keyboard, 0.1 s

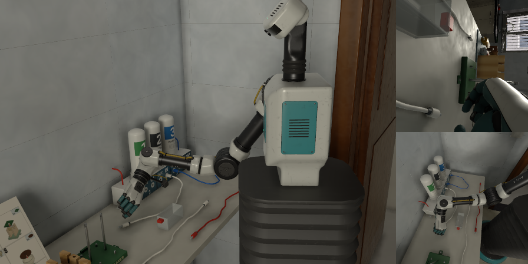R -316 771 1313, -68 72 -14, 21 0 -98, 11, tips 17 29 106, 17 65 108, 7 44 75, -10 41 66, -21 39 60. Base. Camera 1646, -1 33 95, 100 4 0

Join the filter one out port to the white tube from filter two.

> f2 x1
